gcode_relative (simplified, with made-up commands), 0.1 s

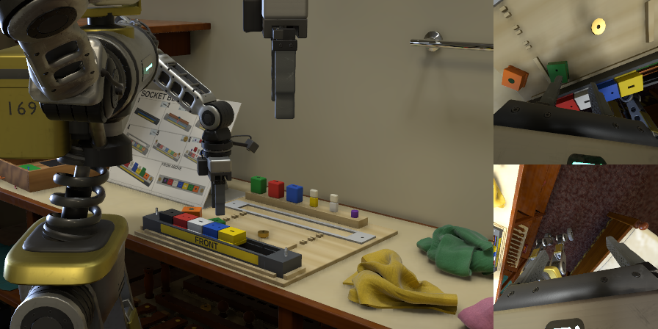R 313 -345 1229, 0 0 -100, 0 -100 0, 110. L 205 405 865, 1 0 -100, 18 -98 0, 50. Base. Camera 273 -1180 1361, 0 97 -24, 100 0 0

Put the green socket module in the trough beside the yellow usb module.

T2 G91 G1 X-2.7 Y11.3 Z-4.8 A0.0 B0.4 C5.0 S50.0
